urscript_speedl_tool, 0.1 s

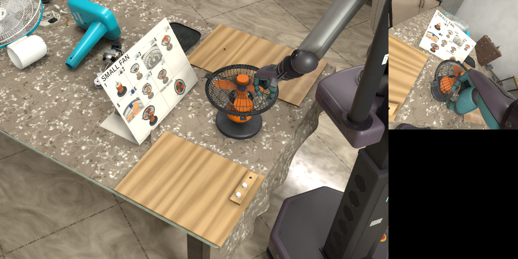R 220 1110 1169, 1 100 2, -71 0 70, 13, tips 15 27 124, 15 67 126, 7 43 74, -10 40 66, -22 39 59. Base. Camera 1391, 0 74 68, 100 1 0

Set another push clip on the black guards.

speedl(in_tool([0.193, -0.083, 0.100, -0.03, 0.03, -0.30]), a=5)
rq_move(221)
set_thumb([0.000, 0.000, 0.000])
set_index([0.000, 0.000, 0.000])
set_middle([0.000, 0.000, 0.000])
set_ring([0.000, 0.000, 0.000])
set_little([0.000, 0.000, 0.000])
set_base([0.000, 0.000, 0.00])
